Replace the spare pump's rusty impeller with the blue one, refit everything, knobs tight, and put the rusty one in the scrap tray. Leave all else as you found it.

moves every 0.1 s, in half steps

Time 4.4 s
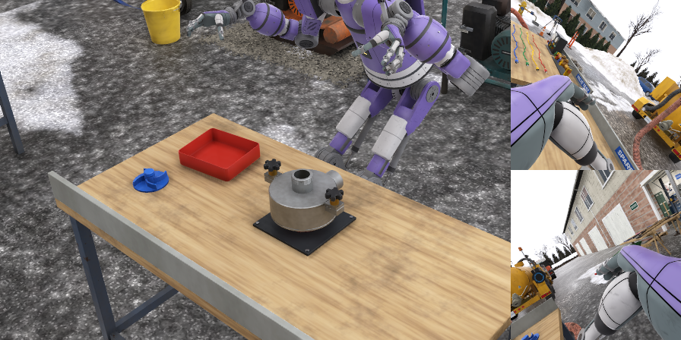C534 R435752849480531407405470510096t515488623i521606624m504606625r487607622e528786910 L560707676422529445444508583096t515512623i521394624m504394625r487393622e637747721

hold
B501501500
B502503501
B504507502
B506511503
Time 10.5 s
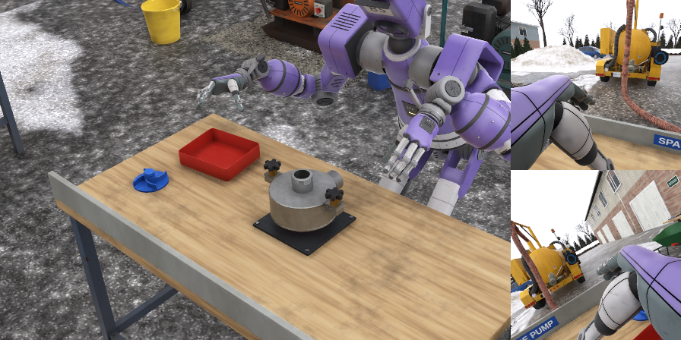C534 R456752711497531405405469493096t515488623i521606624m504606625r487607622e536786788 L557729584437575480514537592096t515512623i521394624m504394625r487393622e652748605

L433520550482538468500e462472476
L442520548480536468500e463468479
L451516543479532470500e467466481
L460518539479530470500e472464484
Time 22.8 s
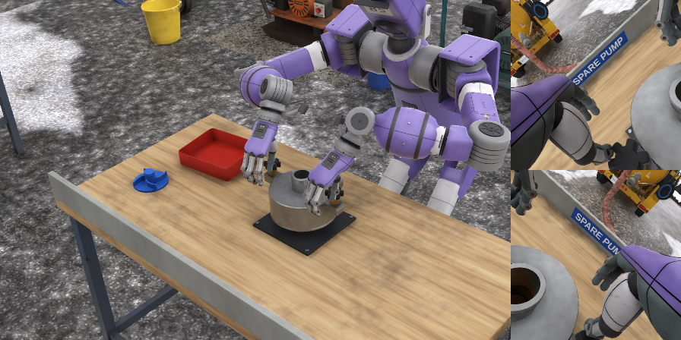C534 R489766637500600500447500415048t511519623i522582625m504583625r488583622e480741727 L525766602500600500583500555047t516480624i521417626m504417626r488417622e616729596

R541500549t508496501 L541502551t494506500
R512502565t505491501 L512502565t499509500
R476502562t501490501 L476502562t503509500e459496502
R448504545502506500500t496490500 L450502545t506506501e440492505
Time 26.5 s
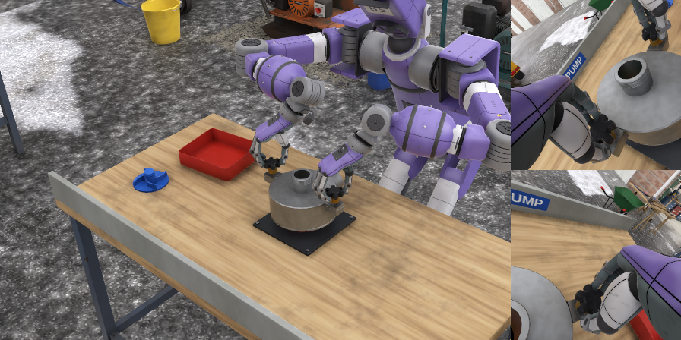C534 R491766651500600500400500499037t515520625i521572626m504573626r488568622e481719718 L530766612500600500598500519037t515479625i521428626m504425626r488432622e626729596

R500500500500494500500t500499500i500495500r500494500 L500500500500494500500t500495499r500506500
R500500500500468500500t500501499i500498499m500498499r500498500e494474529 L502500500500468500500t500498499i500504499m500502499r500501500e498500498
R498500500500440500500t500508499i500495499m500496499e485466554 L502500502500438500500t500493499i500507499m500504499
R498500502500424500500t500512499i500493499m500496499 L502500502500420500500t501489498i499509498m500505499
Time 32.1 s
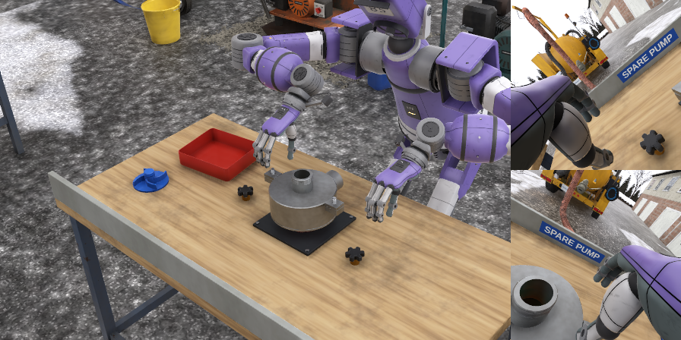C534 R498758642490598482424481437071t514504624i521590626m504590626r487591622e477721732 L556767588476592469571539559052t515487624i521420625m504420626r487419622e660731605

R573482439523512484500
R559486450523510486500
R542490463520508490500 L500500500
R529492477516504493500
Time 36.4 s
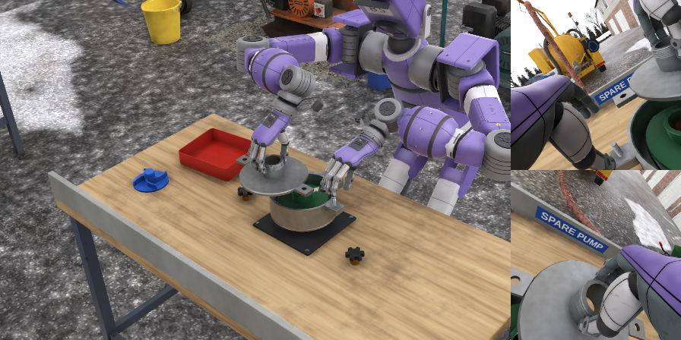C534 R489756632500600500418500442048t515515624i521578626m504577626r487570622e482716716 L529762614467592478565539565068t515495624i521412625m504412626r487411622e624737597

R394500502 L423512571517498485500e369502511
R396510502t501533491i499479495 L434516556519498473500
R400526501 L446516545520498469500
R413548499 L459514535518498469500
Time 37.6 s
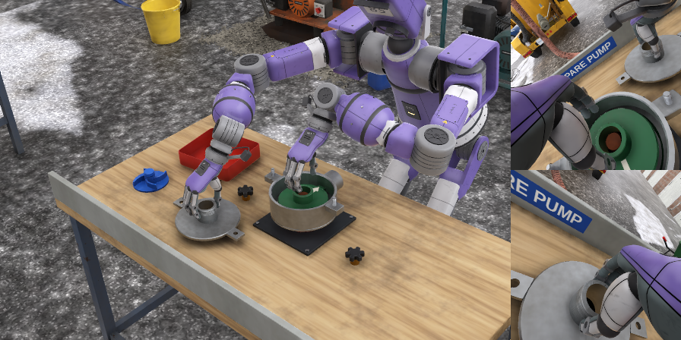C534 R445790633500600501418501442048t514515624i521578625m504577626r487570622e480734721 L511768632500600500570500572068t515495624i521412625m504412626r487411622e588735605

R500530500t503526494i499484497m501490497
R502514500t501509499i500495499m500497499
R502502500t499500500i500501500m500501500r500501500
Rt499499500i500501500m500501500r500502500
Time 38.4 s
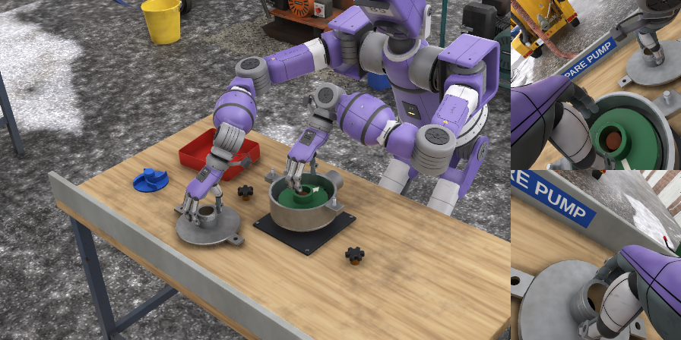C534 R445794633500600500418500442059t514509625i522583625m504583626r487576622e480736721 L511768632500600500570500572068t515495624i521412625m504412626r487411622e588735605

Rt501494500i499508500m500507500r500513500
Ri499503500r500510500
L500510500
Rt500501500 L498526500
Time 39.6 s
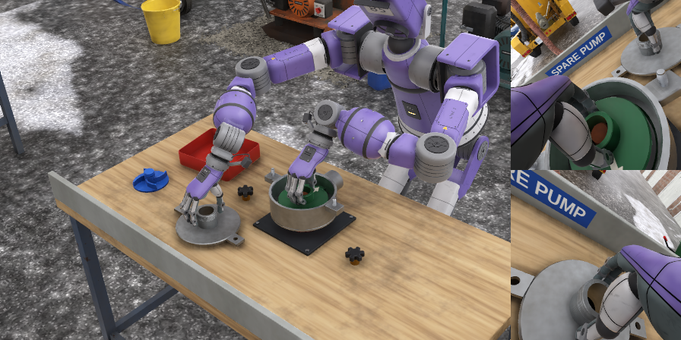C534 R445794633500600500418500442068t515505625i521589626m504588626r487588622e480736721 L511780631500600500570500572050t515487625i521422626m504423627r487426621e590741606

Lt503469493i499515497m501507497
Lt503467491i499517496m501509497
Lt503466491i499520496m501513497r500502500
Li499521496r500503500
hold
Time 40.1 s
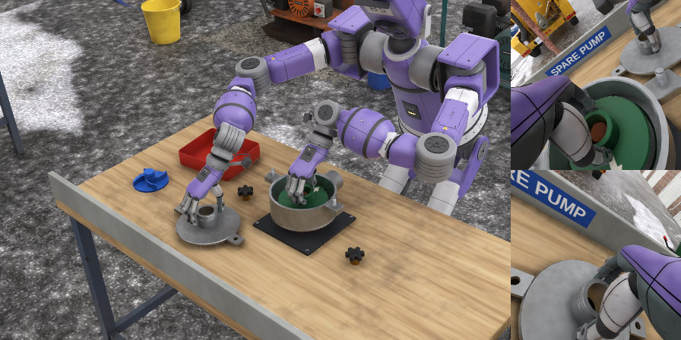C534 R445794633500600500418500442068t515505625i521589626m504588626r487588622e480736721 L511780632500600500570500571048t515485624i521421625m504422625r487427621e590741606

hold
R500470500 L500484500
R500444500498498500500 L500466500
R504438501493496505500 L498444500
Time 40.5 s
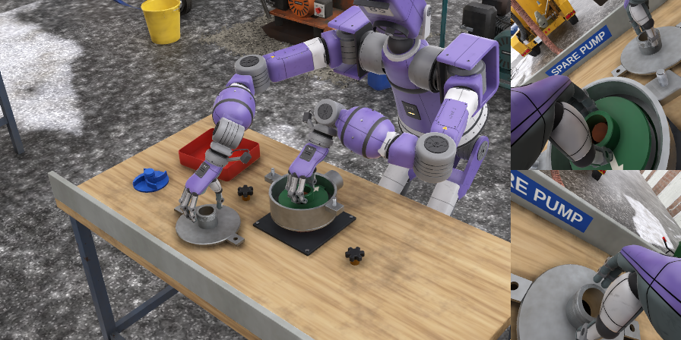C534 R445789632500600500419500442068t515505625i521589626m504588626r487588622e480734721 L511778632501600500570499572048t515485624i521421625m504422626r487429621e589741606

R507452505490492510500t500502500i500498500m500497500r500498499 L498428502
R517458505484488517500t500508500i500492500m500492500r500493499 L500414502
R527460505479484522500t500502500i500498500m500497500r500495500 L500420498e493454497
R542464504477482524500t500509500i500496500m500498499r500495500 L499426485e499458496
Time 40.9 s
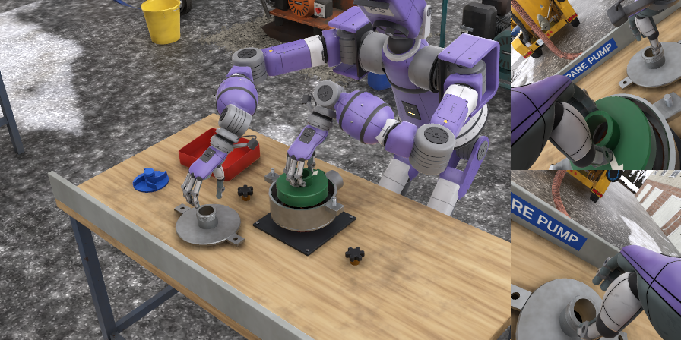C534 R448779633489599489424484437058t515510625i521584626m504583626r487583621e478731729 L511764631500600500570500572048t515485624i521421625m504422626r487429621e588734605

R554470504477480524500t500501500m500497500r500498500 L498436469e507466493
R564474504477478522500t500504500i500496500m500495500r500495500 L497448440e521474488
R575474504479476522500t500503500i500495500m500495500 L495464411e532482484
R583468504484472521500i500495500 L494478393e538490483
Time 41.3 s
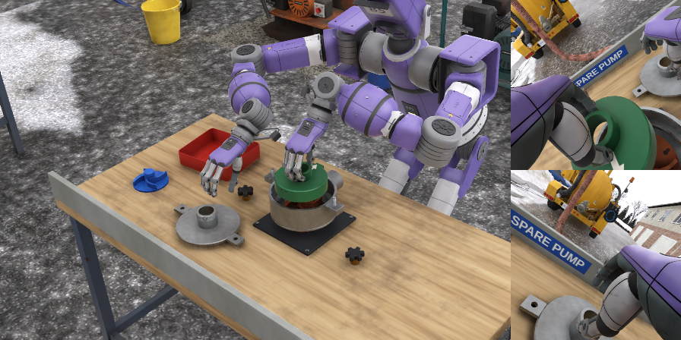C534 R460773633476593471439462430051t515514625i521581626m504579625r487579622e477733739 L510755620500600500570500571048t516485624i521421625m504422626r487429621e591729603

R593464502490468518500t501510499i500494499m500497499 L494488387e538492485
R602464501498466512500t500501500i500499500m500499500 L495502389e533500488
R604466500507466505500 L494514395e524508492
R602476499515466499500 L495536401e517520495
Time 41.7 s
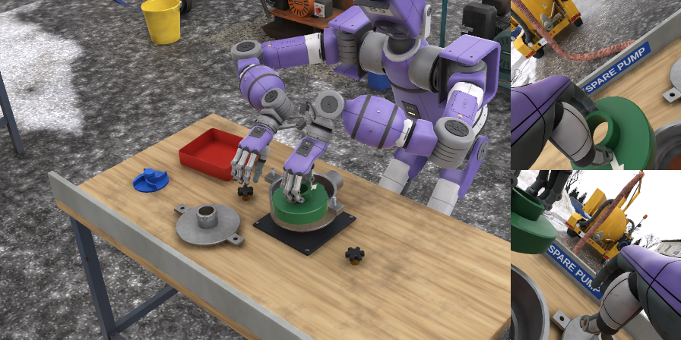C534 R480765632474589463461455420044t515518624i521577625m504577625r487578622e477731742 L508756597501600500570499572048t516485624i521421625m504422626r487429621e597729601

R594488498522468494500 L495554411e511526498
R584498496526472491500 L496572426t501467491e510532500
R576500496529474489500 L496582436e510534502
R568504497531478488500 L496590446e503538505
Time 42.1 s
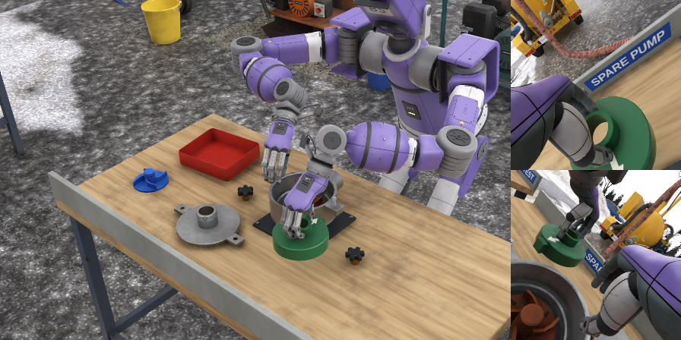C534 R498765632486596474477472407046t515516625i521578626m504577625r487578622e477725735 L507771581501600500570499572048t515485624i521421625m504422626r487429621e599735601

R562504498531480486500 L495584452e501534506
R552510496529482487500 L496570469e497530507
R544516496527482489500 L497556483e497526507
R527520497520486492500 L499540496e499520506
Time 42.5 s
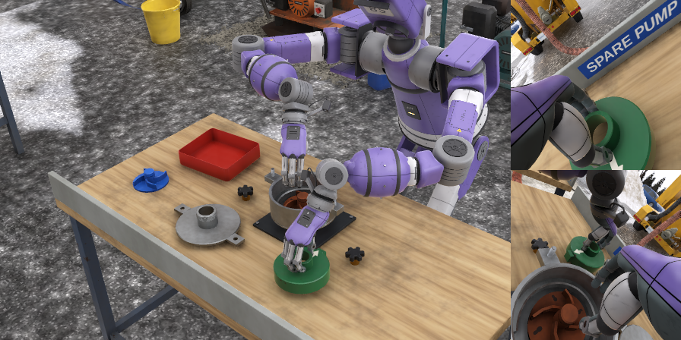C534 R509767631497600494488493401046t515516625i521578626m504577625r487578622e478720726 L506788573501600500570499572048t515485624i521421625m504422626r487429621e598742602

R512520500514492492500 L500526500e499516504
R502512500507496495500 L500510502e502504500
hold
hold
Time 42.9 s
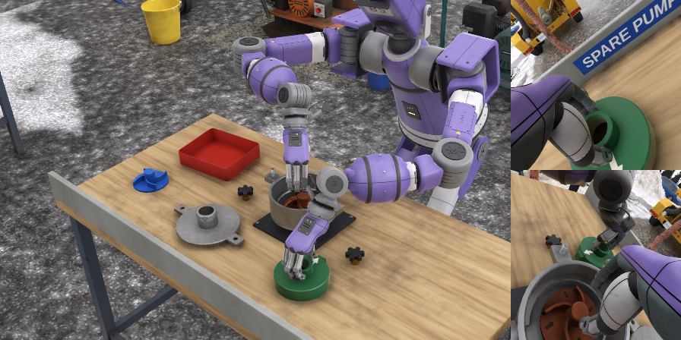C534 R511770631500600500492500400046t515516625i521578626m504577625r487578622e479721723 L506792573500600500570500572048t515485624i521421625m504422626r487429621e598744603

R502500502
hold
R500504502
R500516502
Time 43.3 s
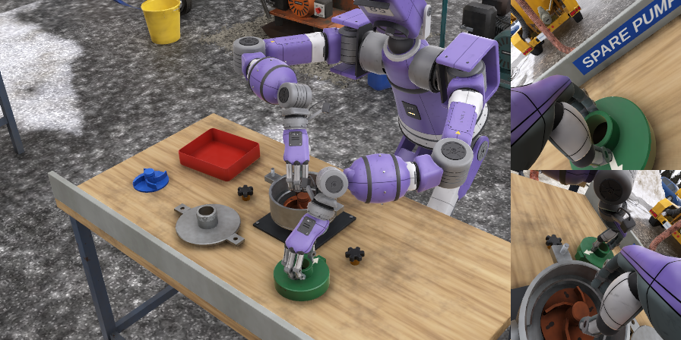C534 R511770631500600500492500400046t515516625i521578626m504577625r487578622e479721724 L506792573500600500570500572048t515485624i521421625m504422626r487429621e598744603

R500532502 L500496502
R500544502e500514498
R500548502t500503500i500497500m500497500r500497500
R500540500500500502500t500508500i500491500m500492500r500492500
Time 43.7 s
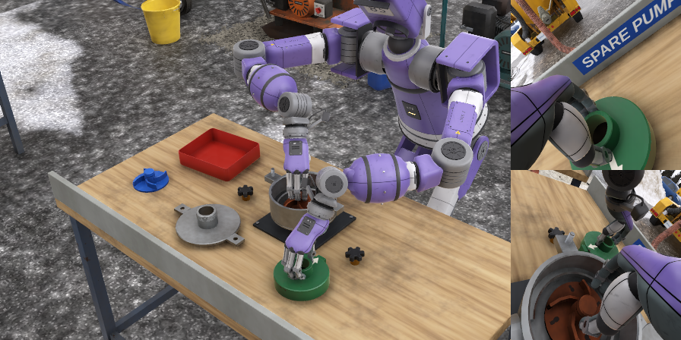C534 R511778632500600500492500400045t515517625i521577626m504577625r487577622e479724724 L506792573500600500570500572048t514485624i521421625m504422626r487429621e598744603

R500532500t500512500i500488500m500488500r500488500
R500518500t500512500i500487500m500488500r500488500
R500508502t500511500i500487500m500488500r500488500
Rt500504499i500497499m500501500r500496500
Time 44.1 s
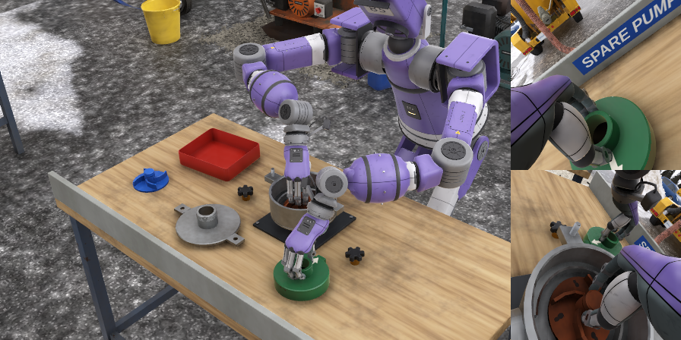C534 R511782631500600500492500400026t515525625i521567627m504565626r487563622e479726723 L506792573500600500570500572048t514485624i521421625m504422626r487429621e598744603

Rt501514495i500493496m501500498
Rt502523492i499488495m501497497
Rt502524492i499486495m501495497
Ri499484495m500493497r500499500
Rm500493498
hold
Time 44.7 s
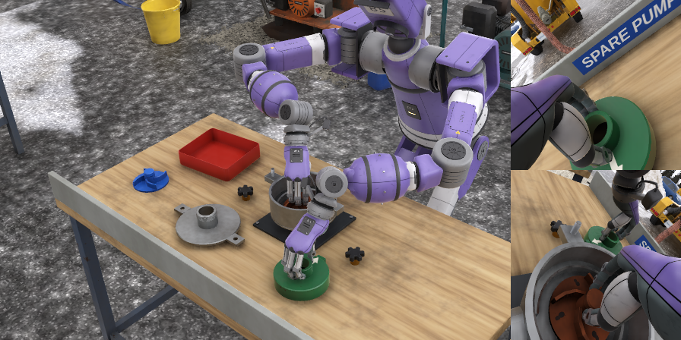C534 R511783632500600500492500400024t515528624i521567625m504566625r487561622e479726723 L506792573500600500570500572048t514485624i521421625m504422626r487429621e598744603

Rr500499500
R500496500
R500482500
R500464500
R500442498
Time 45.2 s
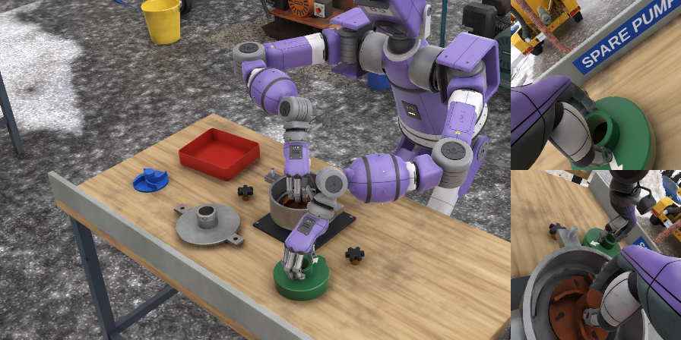C534 R510779632500600500492500400024t515528624i521567625m504566625r487560622e479725723 L506792573500600500570500572048t514485624i521421625m504422626r487429621e598744603

R502428500
R499422504500504500500
R491426513500508500500
R472430537500514500500
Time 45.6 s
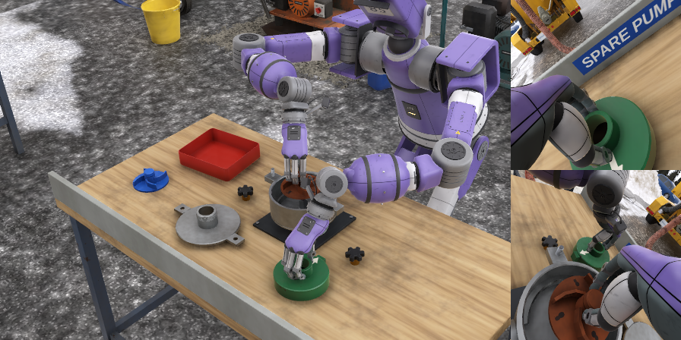C534 R509765633500600500489500401024t515528624i521567625m504566625r487560622e479718725 L506792573500600500570500572048t514485624i521421625m504422626r487429621e598744603

R455438563500518500500
R439458584500520500500e490484594
R435482591500520500500e495496601
R431494594500520500500e499506610
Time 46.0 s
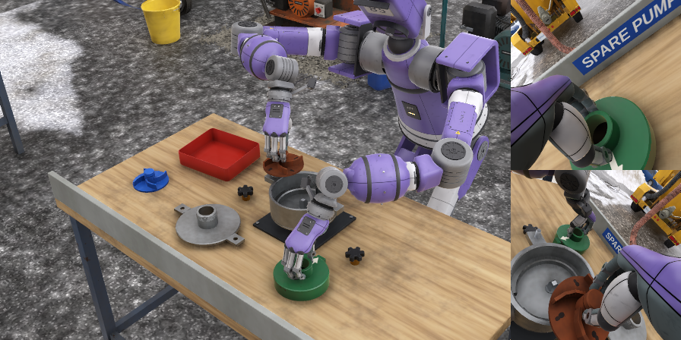C534 R497758650500600500475500403024t515528624i521567625m504566625r487560622e477715742 L506792573500600500570500572048t514485624i521421625m504422626r487429621e598744603

R433496595500520500500e507508609 Lt503467491i500521496m500513497
R431500594500520500500
R433508595502520500500
R436516589502520500500
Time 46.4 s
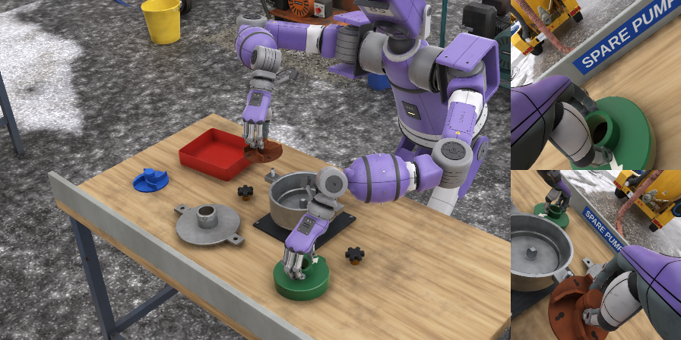C534 R483760670500600500461500408024t515528624i521567625m504566625r487560622e480718764 L506792573500600500570500572048t515485624i522421625m504422626r487429621e598744603

R434526589502522500500
R436530589500520500500
R433534591500520500500
R436534589500520500500
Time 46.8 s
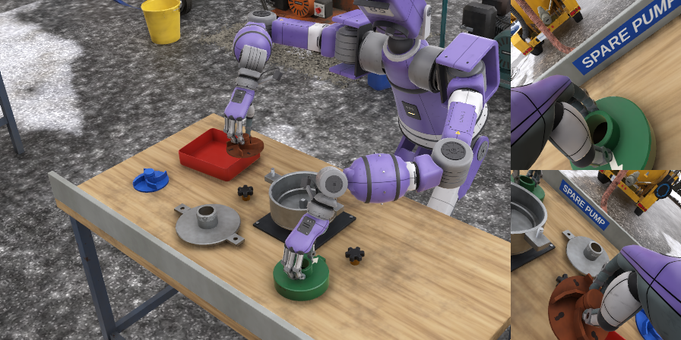C534 R470767688500600500448500414024t515528624i521567625m504566625r487560622e488723782 L506792573500600500570500572048t515485624i522421625m504422626r487429621e598744603

R436532587502520500500
R436532589502520500500
R436532589500520500500
R441530582500520500500
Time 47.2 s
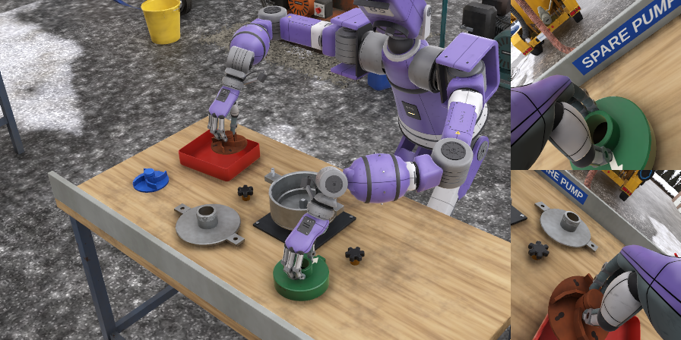C534 R457774706500600500436500423024t515528624i521567625m504566625r487560622e497725795 L506792573500600500570500572048t515485624i522421625m504422626r487429621e598744603

R447526573500518502500
R459518555500514502500e522508523 Le500498500
R470512541500510500500
R486504522
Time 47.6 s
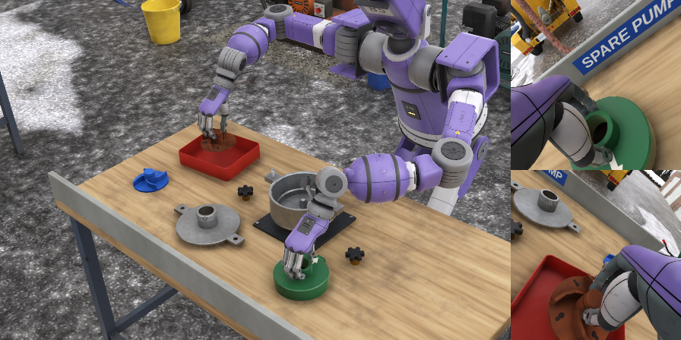C534 R449779717500600500430500429024t515528624i521567625m504566625r487560622e502727800 L506792573500600500570500572048t515485624i522421625m504422626r487429621e598744603

hold
hold
hold
hold
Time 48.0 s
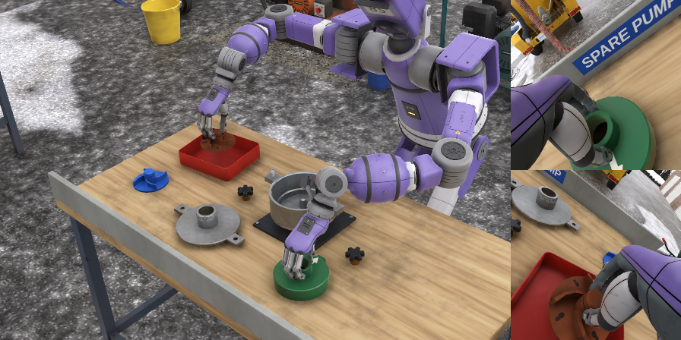C534 R449779718500600500430500429024t515528624i521567625m504566625r487560622e503727800 L506792573500600500570500572048t515485624i522421625m504422626r487429621e598744603

hold
R502494498
Lt504467491
hold
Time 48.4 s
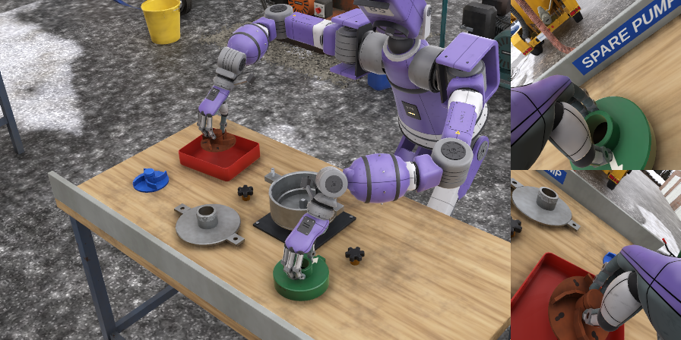C534 R449779717500600500430500429024t515528624i521567625m504566625r487560622e503727800 L506792573500600500570500572048t515485624i522421625m504422626r487429621e598744603

hold
R502518500
R502544500
R500562502
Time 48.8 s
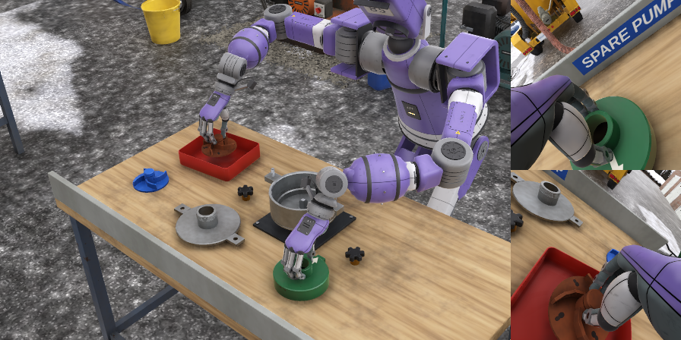C534 R449785717500600500430500429024t515528624i521567625m504566625r487560622e502727800 L506792573500600500570500572048t516485624i522421625m504422626r487429621e598744603

R500560502t504523493i499483495m501492497
R502550502
R502536500t503517495i500488497m500494498
R500516500t500506498i500496499m500498499
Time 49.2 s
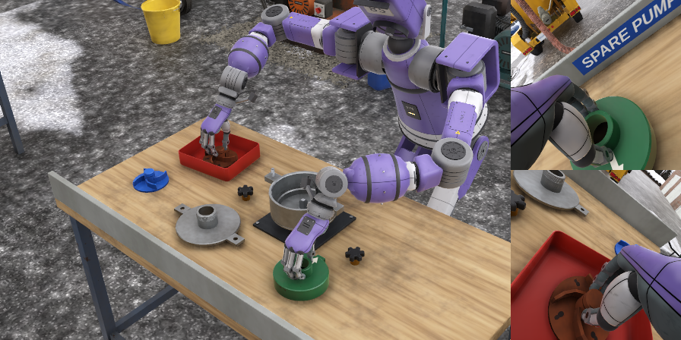C534 R449795717500600500430500429024t516527624i521567626m504565625r487560622e501727799 L506792573500600500570500572048t516485624i522421625m504422626r487429621e598744603

Rt499500500i500501500m500501500r500501500
R502502502t499499500i500502500m500502500r500502500
Rt499499500i500502500m500503500r500503500
Rt499498500i500502500m500503500r500503500
Rt499494500i500505500m500506500r500507500
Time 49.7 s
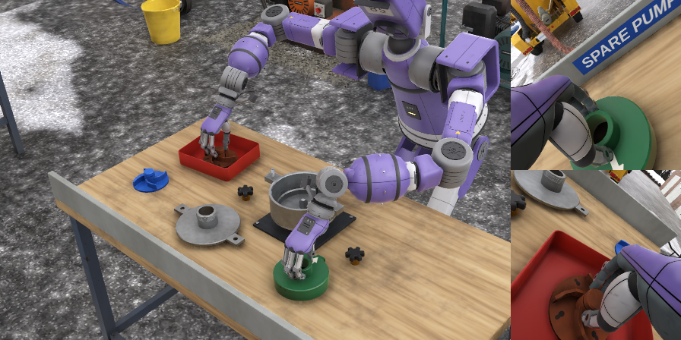C534 R449795717500600500430500429030t515525624i521571626m504569625r487564622e501727798 L506792573500600500570500572048t516485624i522421625m504422626r487429621e598744603

Rt499491500i500506500m500507500r500510500
Rt500491500i500504500r500510500
R500500502t500493500r500507500
Rt500498500r500504500
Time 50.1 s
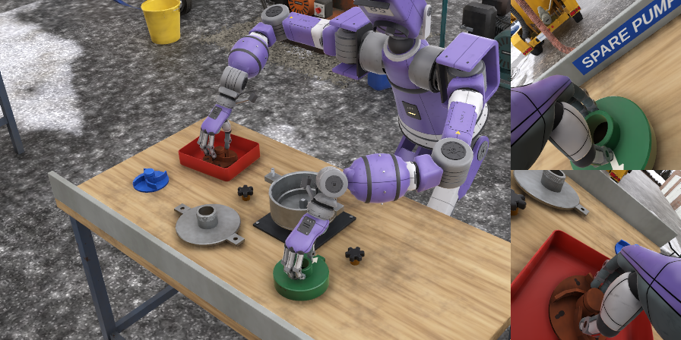C534 R449795717500600500430500429044t515516624i521575626m504575625r487574622e501727798 L506792573500600500570500572048t516485624i522421625m504422626r487429621e598744603

Rt500502500
Lt501467491m501513496
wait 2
R500480500t500501500m501501501
R500462500500500502500
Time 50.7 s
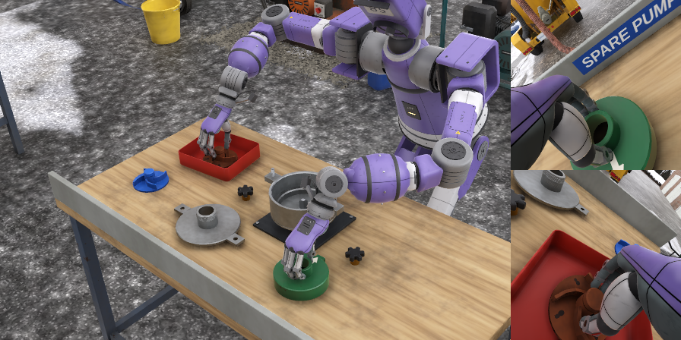C534 R449794718500600500430500429043t515518624i521575626m504576625r487576622e501727799 L506792573500600500570500572048t516485624i522421625m504422626r487429621e598744603

R498454500498504508500
R494458497495510513500t500498500i500502500m500501500r500502500
R480464490494516519500
R463474481491518525500
